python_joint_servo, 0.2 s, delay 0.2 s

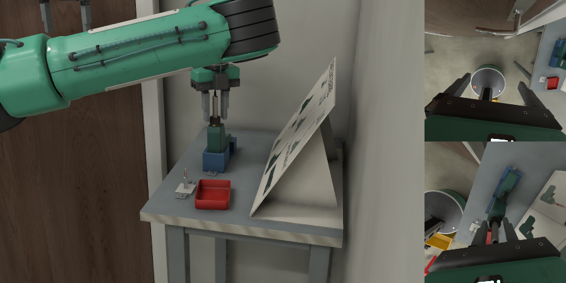R joints 116 61 -122 97 -79 79 168, 587 -415 147, 0 0 -100, 70 -72 0, 35. L joints 114 14 -90 86 -67 97 -107, 555 -20 341, 0 0 -100, 0 -100 0, 110. Torso joints 558. Base. Camera -422 -826 529, 85 35 -38, 38 -92 -1
right.servo_j([2.030, 1.061, -2.137, 1.701, -1.374, 1.385, 2.931])
right.gripper.move(0.035)
left.servo_j([1.993, 0.245, -1.577, 1.505, -1.168, 1.690, -1.859])
left.gripper.move(0.110)
torso.move(0.558)
base.move(0.000, 0.000, 0.000)

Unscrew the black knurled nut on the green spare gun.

right.servo_j([2.016, 1.064, -2.117, 1.698, -1.378, 1.395, 2.717])
right.gripper.move(0.016)
